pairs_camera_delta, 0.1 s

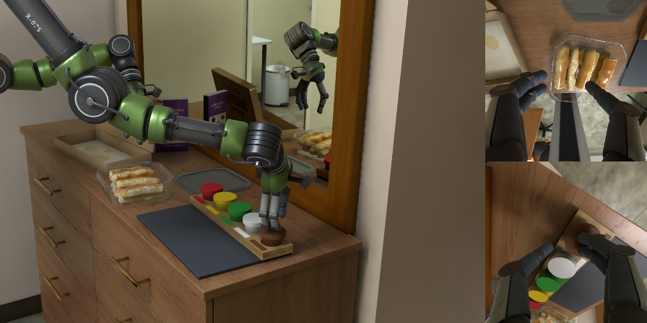R 79 130 1449, 5 88 48, -40 46 -80, 37, tips 0 -29 146, 12 26 145, -12 25 145. L -299 -73 1772, 0 95 31, 47 27 -84, 58, tips 0 38 146, 12 -37 147, -12 -37 147. Base. Camera 1588, 2 -94 -34

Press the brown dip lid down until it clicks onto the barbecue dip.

R: position x=-1 y=+9 z=+6 rotation rx=+0.5 ry=-0.2 rz=+0.0 grip=+5 thumb thumb_x=+0 thumb_y=+0 thumb_z=+0 index index_x=+0 index_y=+4 index_z=+2 middle middle_x=+0 middle_y=+5 middle_z=+2 | L: position x=+2 y=+0 z=+0 rotation rx=+0.0 ry=-0.1 rz=+0.1 grip=+1 thumb thumb_x=+0 thumb_y=+1 thumb_z=+0 middle middle_x=+0 middle_y=-1 middle_z=+0 | base forward=+0 left=+0 turn_left=+0.0
